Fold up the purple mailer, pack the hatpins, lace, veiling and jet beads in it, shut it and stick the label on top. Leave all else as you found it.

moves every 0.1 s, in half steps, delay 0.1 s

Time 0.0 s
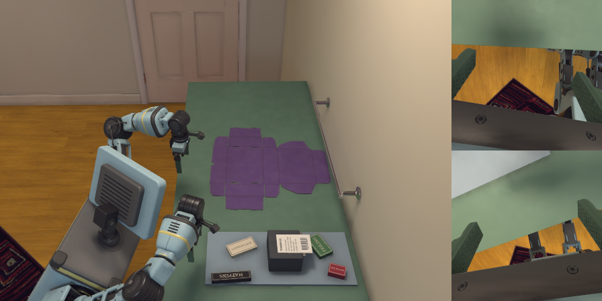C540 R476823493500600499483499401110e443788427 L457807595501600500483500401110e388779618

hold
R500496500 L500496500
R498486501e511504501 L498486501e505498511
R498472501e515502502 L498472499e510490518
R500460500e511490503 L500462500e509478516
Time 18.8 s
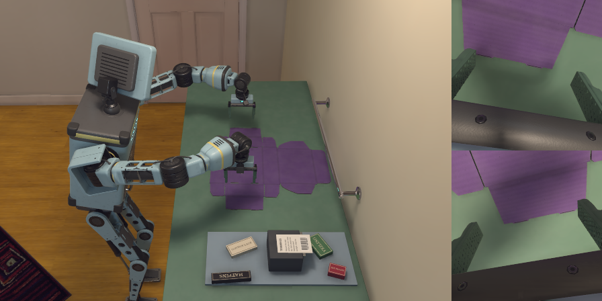C540 R518833590500600500600500497107e455777545 L522833713500600500400500503110e447781734

R499560496500500500460 L498554492500500500460
R499568496501500502460 L498560492500500500460
R499568498502500499460 L497562490500500500460
R498568499500500500467e503528497 L497560490500500500464e503522497
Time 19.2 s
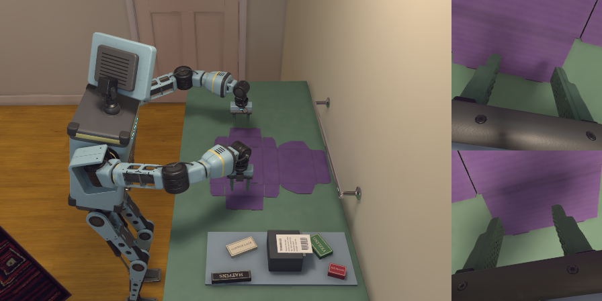C540 R518845589500600500600500497049e456783544 L522844711500600500400500503052e447787735

R498564499e502526499 L497556490e503518497
R498544501e502520501 L498540494
R500524500e500512500 L499524498
R500510500e500504500 L500510500
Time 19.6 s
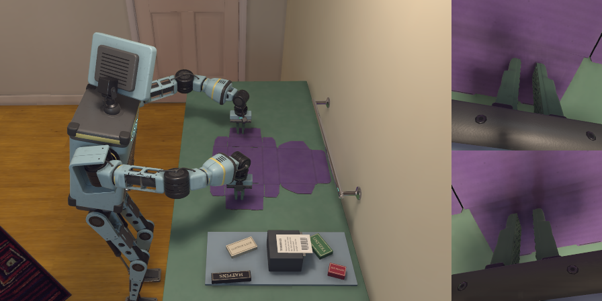C540 R517858589499600500600501497016e457789543 L522856709500600500400500503016e448791734

R500512500e499504502 L500510500
hold
R500508500
hold
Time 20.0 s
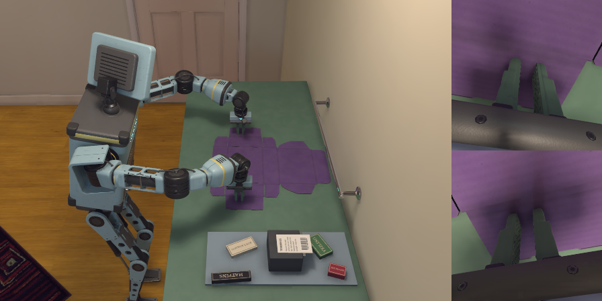C540 R517860589500600500600500497016e457789544 L522857709501600500400501503016e448792734

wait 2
R498508499 L498508499
R488508493 L484508494
R473508485 L468508484
R458508477 L449508476
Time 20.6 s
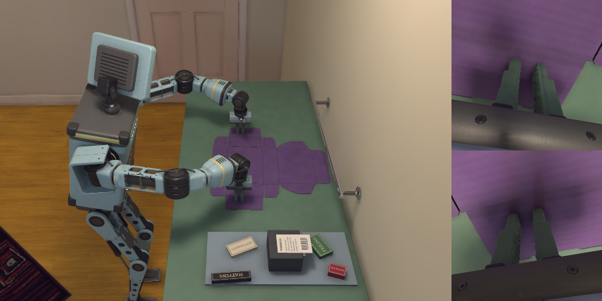C540 R516860589500600500600500497016e457789543 L521856709501600500400501503015e448791735

R447508470500498500500 L436508469499498502500
R443508469 L433508466
R442508467 L433508466
R444508467500498500500e471490444 L432508468499498502500e476492530
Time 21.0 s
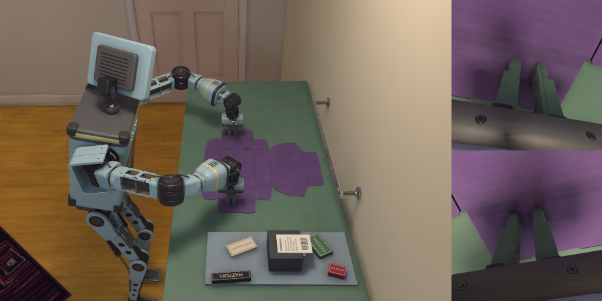C540 R506860584500600500600500498016e452788531 L509856704501600501400501503016e443790743

R442508467e470490448 L432508468499496502500e476490526
R442508467501498502500e468494449 L430508469
R442508467 L430508467499498502500
R442508467501498502500 L432508468499498502500
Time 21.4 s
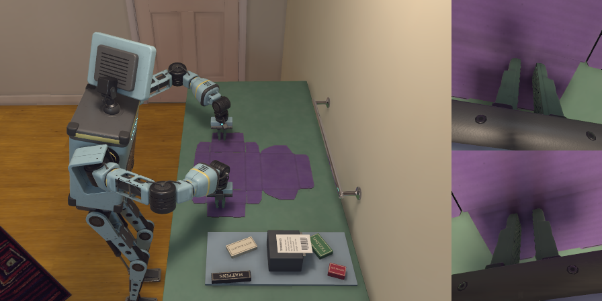C540 R494859577500600501600500499016e446785520 L496857697501600501400501501016e438788748

R442508467498498501500 L435508469499498502500
R455508474498498501500 L446508474
R467506481 L461506482
R482498489 L480498489
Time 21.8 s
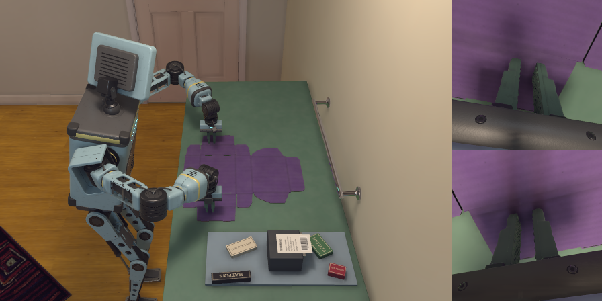C540 R483859572500600500600500500016e439785512 L483857691502600501400502500015e435788751

R498486494 L497486497
R531468499500498500500 L532468501501500502500e511480486
R561458501498498501500 L564460504502502501500e526476469
R585470500496496501500e535484548 L589470505504504501500e539486455
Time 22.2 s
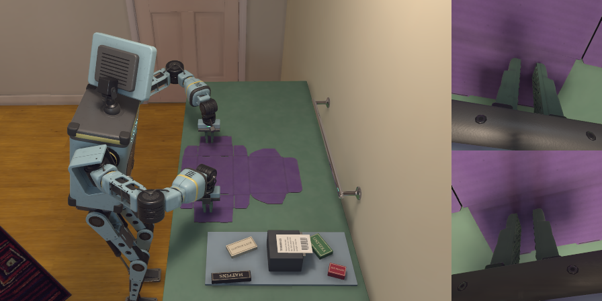C540 R484856570500600500600500501016e438784511 L483853690501600501400501500016e435786751

R601486501496496501500e543494560 L602486505504504501500e546498445
R607490502496496501500e546502570 L610490505504504499500e550500435
R601494501496496501500e544508572 L604494505504504499500e548504429
R581494499496496499500 L583494505504504499500
